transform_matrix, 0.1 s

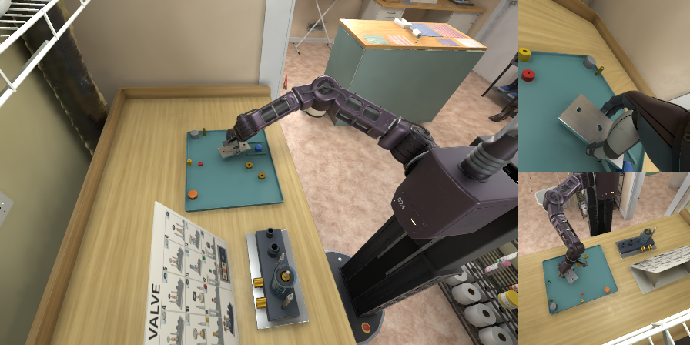R 577 -412 49, -7 -2 -100, 32 -95 0, 50, tips 12 8 105, 20 71 105, 5 71 105, -8 34 48, -18 34 43. Base. Camera 656 282 723, -17 -63 -76, -98 16 9
matrix: 0.944 0.321 -0.073 0.577 0.320 -0.947 -0.024 -0.412 -0.076 -0.001 -0.997 0.049; gripper: 0.050; thumb: 0.012 0.008 0.105; index: 0.020 0.071 0.105; middle: 0.005 0.071 0.105; ring: -0.008 0.034 0.048; little: -0.018 0.034 0.043
base: 0.000 0.000 0.000

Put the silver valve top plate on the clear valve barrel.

matrix: 0.874 0.481 -0.066 0.574 0.480 -0.877 -0.026 -0.376 -0.071 -0.009 -0.997 0.062; gripper: 0.035; thumb: 0.014 0.035 0.100; index: 0.019 0.058 0.104; middle: 0.005 0.058 0.103; ring: -0.008 0.034 0.047; little: -0.018 0.033 0.044
